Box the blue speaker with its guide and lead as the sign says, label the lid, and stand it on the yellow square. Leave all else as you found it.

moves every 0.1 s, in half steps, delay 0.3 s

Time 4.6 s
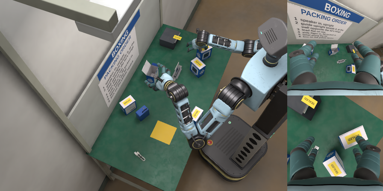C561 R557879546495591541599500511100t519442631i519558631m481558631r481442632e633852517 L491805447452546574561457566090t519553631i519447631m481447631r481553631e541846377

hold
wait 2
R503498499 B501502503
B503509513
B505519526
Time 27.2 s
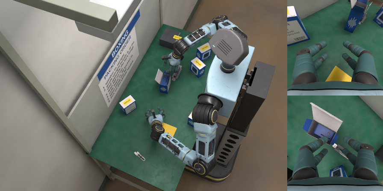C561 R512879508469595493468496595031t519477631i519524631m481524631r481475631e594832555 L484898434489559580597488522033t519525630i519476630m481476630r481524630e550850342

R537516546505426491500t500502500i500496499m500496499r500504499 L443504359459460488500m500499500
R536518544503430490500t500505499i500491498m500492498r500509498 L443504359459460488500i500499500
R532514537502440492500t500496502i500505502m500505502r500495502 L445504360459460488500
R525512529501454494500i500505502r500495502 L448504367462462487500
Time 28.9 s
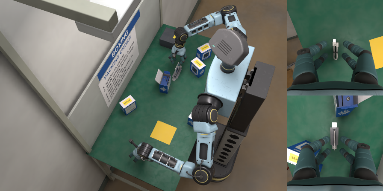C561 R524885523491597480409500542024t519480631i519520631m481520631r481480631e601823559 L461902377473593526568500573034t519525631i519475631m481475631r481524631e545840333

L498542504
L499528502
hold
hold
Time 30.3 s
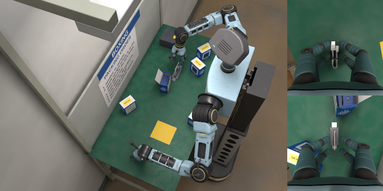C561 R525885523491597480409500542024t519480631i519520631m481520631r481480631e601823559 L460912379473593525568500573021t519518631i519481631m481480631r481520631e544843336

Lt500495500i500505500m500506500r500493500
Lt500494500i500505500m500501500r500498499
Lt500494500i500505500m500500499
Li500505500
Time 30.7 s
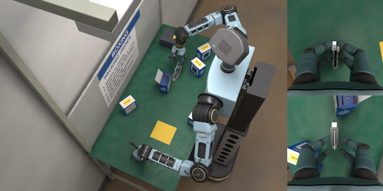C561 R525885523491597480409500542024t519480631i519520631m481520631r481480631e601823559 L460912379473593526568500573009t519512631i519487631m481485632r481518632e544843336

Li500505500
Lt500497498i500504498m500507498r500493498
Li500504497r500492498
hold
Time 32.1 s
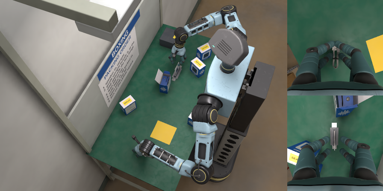C561 R524885523491597480409500542024t519480631i519520631m481520631r481480631e601823559 L464904386474592527575502566000t519505631i519492630m481487631r481517631e544841333

L557454623499548506500i500503499
L543456629499548506500
L532454632499548506500
L530454633499548506500
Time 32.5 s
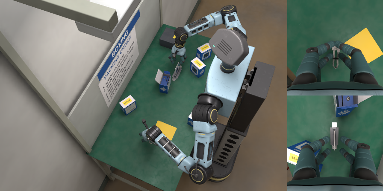C561 R524885523491597480409500542024t519480631i519520631m481520631r481480631e601823559 L476897405478592532589506544000t519505631i519492630m481487631r481517631e543840333

L537454632501548507500
L546454628501548507500
L561454620501548507500
L577454611499548506500
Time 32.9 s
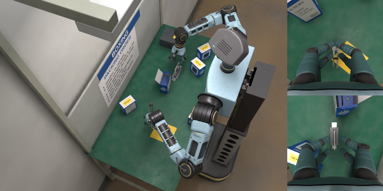C561 R524885523491597480409500542024t519480631i519520631m481520631r481480631e601823559 L482889427484592536598510519000t519505631i519492631m481487631r481517631e531845340

L595456595499546506500
L604460577499542506500
L596468557500534504500
L581476540501524503500
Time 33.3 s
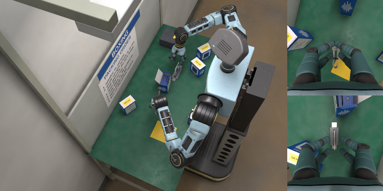C561 R524885523491597480409500542024t519480631i519520631m481520631r481480631e601823559 L493882447490591539599514491000t519505631i519492631m481487631r481517631e522853354

L551486523502514501500
L527492509500508500500
hold
hold
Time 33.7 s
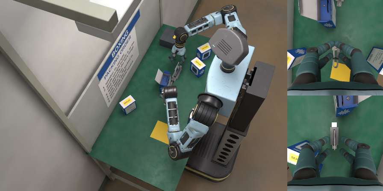C561 R525885523491597480409500542024t519480631i519520631m481520631r481480631e601823559 L509877457495591540595517473000t519505631i519492631m481487631r481517631e520858366

hold
R502522496t500505500i500496500m500495500r500505500
R501546494500502500500t500507498i500489497m500489497r500511497e494512495
R502560492t500504500i500496500m500496500r500504500
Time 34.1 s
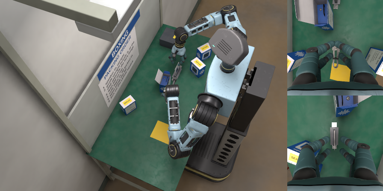C561 R524885523491597480409500542024t519480631i519520631m481520631r481480631e601823559 L510876458496592540594517471000t519505631i519492631m481487631r481517631e519858366

R501556494t500508497i500487495m500487495r500513495
R500538496t500498501i500501501m500501501r500499501
Rt500498501i500504501m500504501r500496501
R501506498
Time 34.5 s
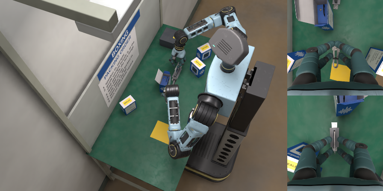C561 R524893522491597479410500543012t519486630i519513630m481513630r481487630e601825558 L510876458496592540594517471000t519505631i519492631m481487631r481517631e520857366

hold
Ri500501501m500501501
hold
Rt500504500i500496500m500496500r500504500
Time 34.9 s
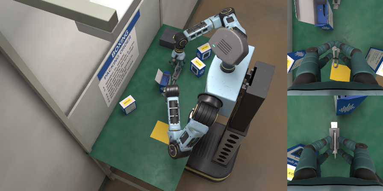C561 R524896522491597479410500543014t519485631i519514630m481514630r481486630e600826558 L510876458496592540594517471000t519505631i519492631m481487631r481517631e520857366

Ri500495500m500495500
Rt500504500i500495500m500495500
Rt500504500i500495500m500495500r500504500
Rt500504500i500495500m500495500
Rt500504500i500495500m500495500r500504500
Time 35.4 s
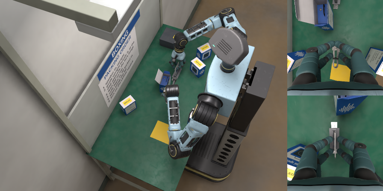C561 R524896522491597479410500543006t519489631i519511631m481511631r481488631e600826558 L510876458496592540594517471000t519505631i519492631m481487631r481517631e520857366

Rt500505500i500496500m500496500r500504500
Rt500501499i500499499m500499499r500501500
Rt500504498i500493497m500493497r500505498
Rt500507496i500487494m500487494r500510495
Rt500509495i500485492m500485492r500513493
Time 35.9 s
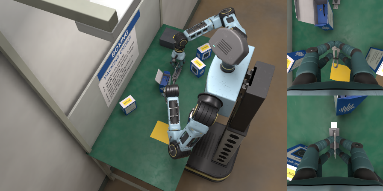C561 R524896522491597479410500543000t519492632i519507632m481507632r481491631e600826558 L510876458496592540594517471000t519505631i519492631m481487631r481517631e520857366

Rm500486493
Rt500509496m500487493
Ri500487493
hold
hold
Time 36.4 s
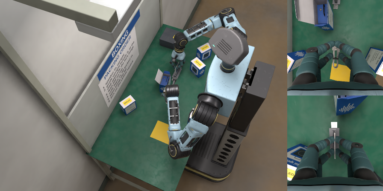C561 R524896522491597480410500543000t519493630i519506631m481505631r481492630e600826558 L510876458496592540594517471000t519505631i519492631m481487631r481517631e520857366

R503478499
R504454497
R507432488502498501500
R511420470500496500500
R514410444500492500500
R511406420500490500500
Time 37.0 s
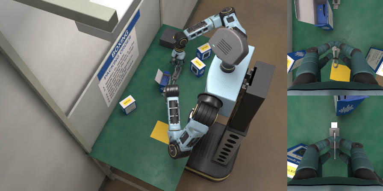C561 R524893522490597480410500543000t519493630i519506631m481505631r481492630e601825558 L510876458496592540594517471000t519505631i519492631m481487631r481517631e520857366

R496406401500488500500
R474412394500488500500
R448428398500488500500
R428446410500488500500
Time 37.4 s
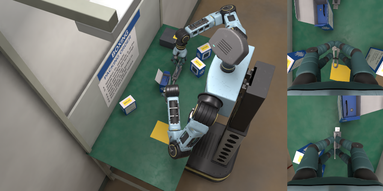C561 R526879514491597480408499539000t519493630i519506631m481505631r481492630e600823559 L510876458496592540594517471000t519505631i519492631m481487631r481517631e520857366

R422468434500488500500
R432488457
R458498478500494500500
R481500490
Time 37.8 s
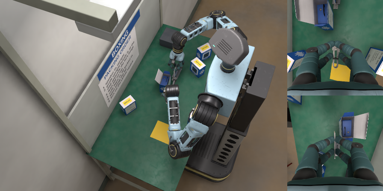C561 R519866498492598479406499533000t519493630i519506631m481505631r481492630e582829555 L510876458496592540594517471000t519505631i519492631m481487631r481517631e520857366

R495500497
hold
hold
hold
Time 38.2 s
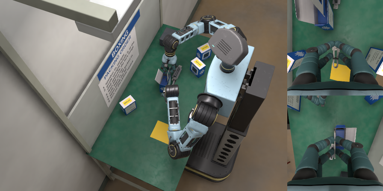C561 R510865493494598479404500529000t519493630i519506631m481505631r481492630e571831550 L510877458496592540594517471000t519505631i519492631m481487631r481517631e520857366

R498520499497500496500e497498501
R496538500496500491500e496506495
R496548500496500491500
R500548500497500492500
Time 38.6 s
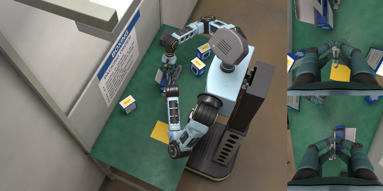C561 R509865493494598479404500529000t519493630i519506631m481505631r481492630e571831550 L510876458496592540594517471000t519505631i519492631m481487631r481517631e520857366

R504544497
R508546497500500500500
R506546497502500505500
R505548498503500508500
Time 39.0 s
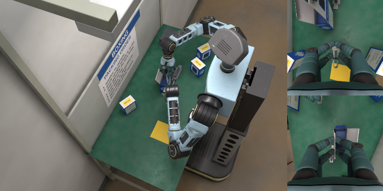C561 R508872493499597477404506529000t519493630i519506630m481505630r481492630e571832549 L510876458496592540594517471000t519505631i519492631m481487631r481517631e519858366

R505550498503500508500
R505552498
R503538499
hold
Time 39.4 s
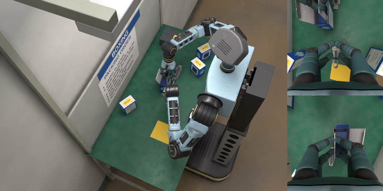C561 R509881492496597477404503529000t519493630i519506630m481505630r481492630e573835549 L510876458496592540594517471000t519505631i519492631m481487631r481517631e519858366

hold
R503500499
hold
hold
